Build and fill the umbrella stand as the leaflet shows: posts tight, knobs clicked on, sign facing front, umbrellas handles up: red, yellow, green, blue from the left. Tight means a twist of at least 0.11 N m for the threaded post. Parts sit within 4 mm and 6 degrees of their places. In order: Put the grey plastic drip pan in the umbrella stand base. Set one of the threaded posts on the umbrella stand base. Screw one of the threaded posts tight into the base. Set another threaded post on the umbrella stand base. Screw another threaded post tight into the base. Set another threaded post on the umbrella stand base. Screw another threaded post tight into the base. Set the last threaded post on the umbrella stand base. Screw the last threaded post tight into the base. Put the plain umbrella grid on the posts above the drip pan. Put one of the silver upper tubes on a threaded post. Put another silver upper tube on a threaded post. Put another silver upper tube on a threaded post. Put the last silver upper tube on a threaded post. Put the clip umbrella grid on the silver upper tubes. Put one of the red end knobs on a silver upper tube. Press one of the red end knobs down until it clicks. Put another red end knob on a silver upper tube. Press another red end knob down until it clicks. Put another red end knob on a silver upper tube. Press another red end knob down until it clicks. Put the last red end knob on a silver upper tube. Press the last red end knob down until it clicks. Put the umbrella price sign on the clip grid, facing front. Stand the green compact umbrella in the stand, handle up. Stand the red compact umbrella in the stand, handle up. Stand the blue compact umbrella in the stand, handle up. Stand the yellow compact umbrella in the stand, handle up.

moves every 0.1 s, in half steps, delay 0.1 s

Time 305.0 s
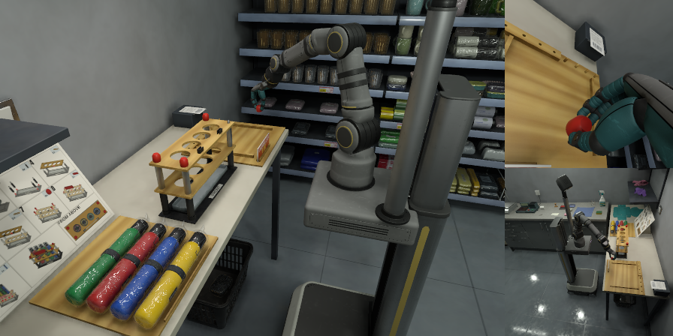C530 R497618576500600501433499574017t512522605i518552605m504552605e558543498

R423438368
R419446369
R414462374
R414478382
R427504408
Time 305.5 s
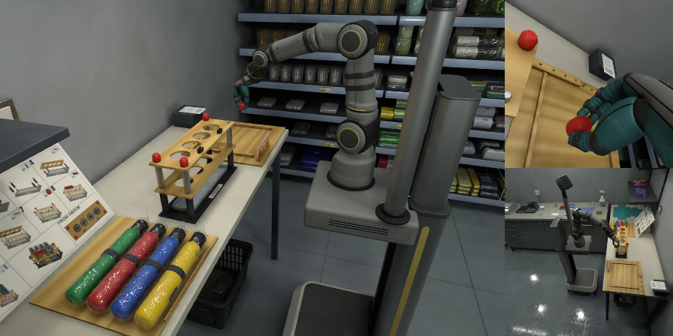C530 R481606548500600501433499574017t512522605i518552605m504552605e562540487

R447524436
R470526465
hold
hold
hold
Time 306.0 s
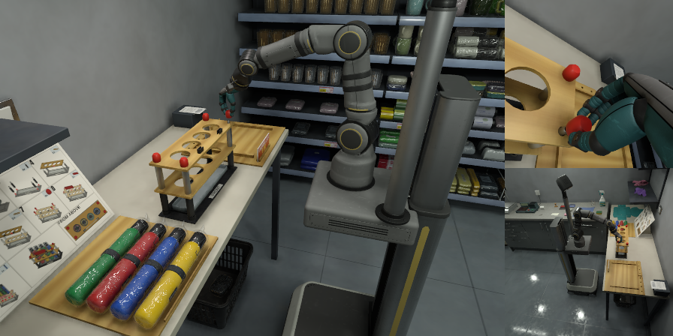C530 R471608535500600501433500574017t512522605i518552605m504552605e559540487

hold
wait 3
R501500504
hold
Rt503513497m500497499
hold
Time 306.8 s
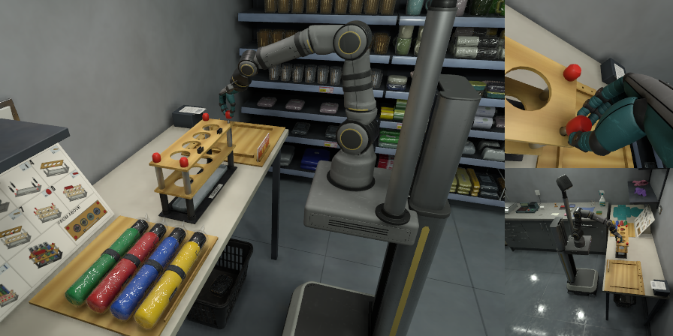C530 R471609536500600500433500574017t512522605i518552605m504552605e559540487

Rt503511497i500493498m500498499
Rt502509498m500498500
R500502500i500493498
R498506499498500501500t501509498
R498512499495500505500m500498499
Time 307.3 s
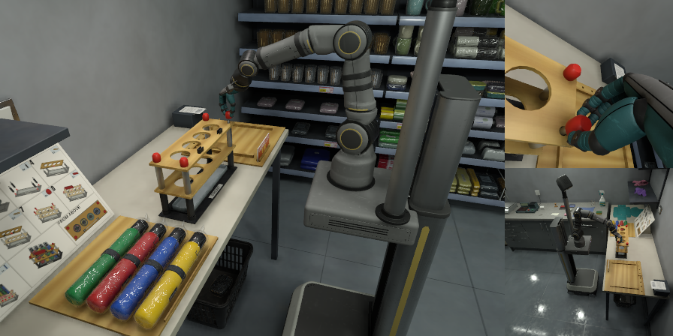C530 R471609536500600500433500574017t513522605i518552606m503552606e559540487

R498516501
R498516501
R498516499
R498514499
hold
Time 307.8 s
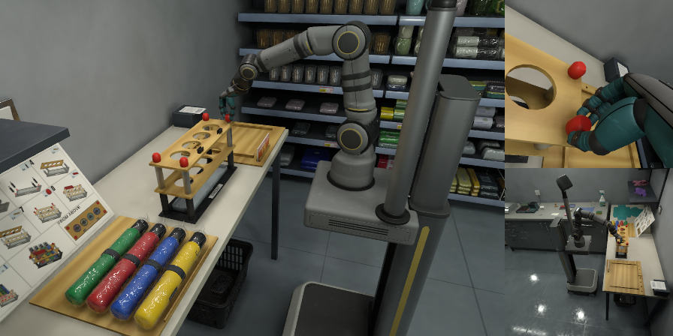C530 R470612535498600498433500574017t513522605i519552606m503552605e559541487

hold
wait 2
R499504502
R499506502t501507499i499495499
Rt500502500i500498500m500499500
Rt500499500i500501500m500501500
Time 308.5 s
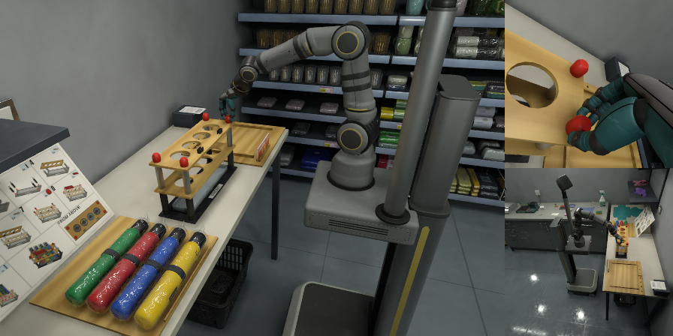C530 R470613535498600498433500574017t513522605i519552606m503552605e558541488

R500502500t500499500m500502500
Rt500498500i500502500m500502500
Rt500498500i500503500m500503500
Rt500496500i500506500m500506500
Rt500499500
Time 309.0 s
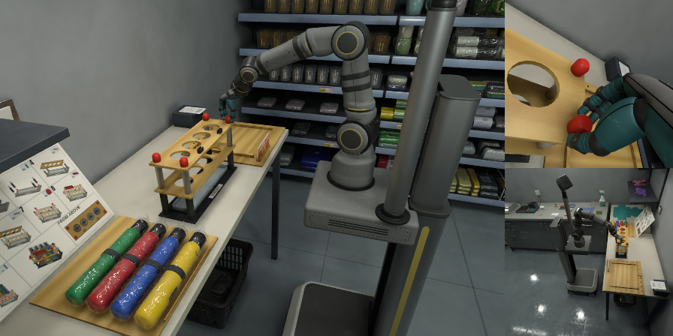C530 R470614535498600498433500574023t512519605i519555606m503555605e558541488

Ri499503500
hold
R499496502t500501500
R499480502
R499464504
R490466516
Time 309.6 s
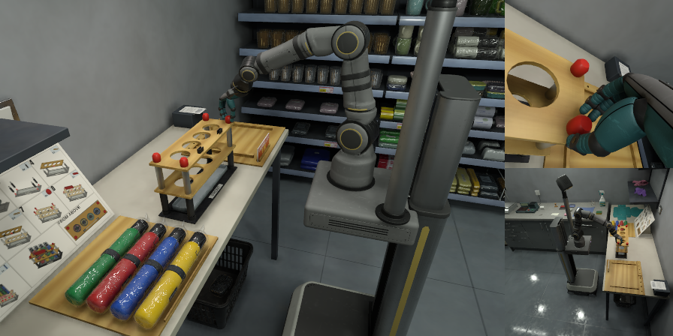C530 R470613535498600498433500574028t513519605i518560606m503559605e558541488

R483480526
R483498526
R490508516
R496514507
R499520502
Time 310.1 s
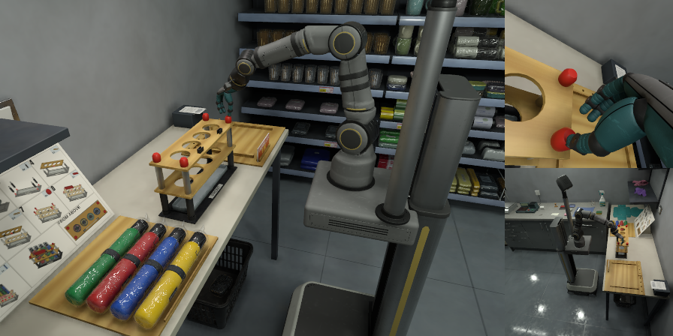C530 R468609539498600498433500574028t513519605i518560606m503559605e556541489

R499524502t500501500
R499528502t500501500
R499528502t501502500
Rt501502500
Rt501503500
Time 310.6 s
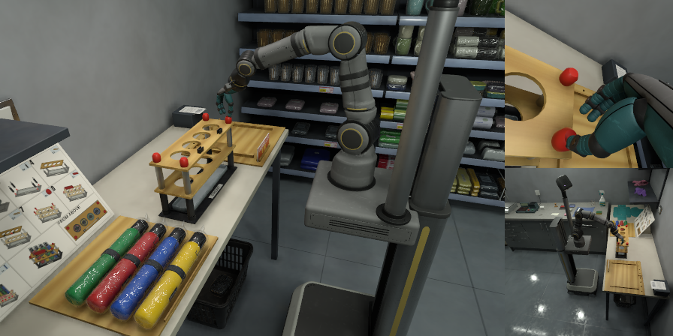C530 R468610539497600498433500574029t512518605i518560606m503559605e556541490

Rt502503500
hold
Rt502503500
R498522506t502503500
R499514504
R499506504t502503500
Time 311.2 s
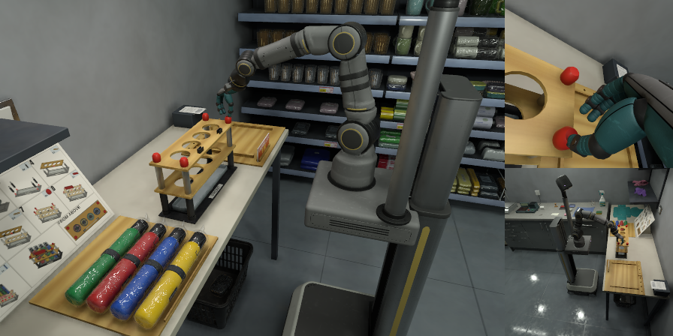C530 R468610539498600497433501574028t512519604i518560606m503559605e556541490

R499498504
R508490510502496501500t501502500i500496499m500498499
R523482523504490501500t500501501i500499500m500499500
R547492540504480501500
R574518557502470501500i500501500
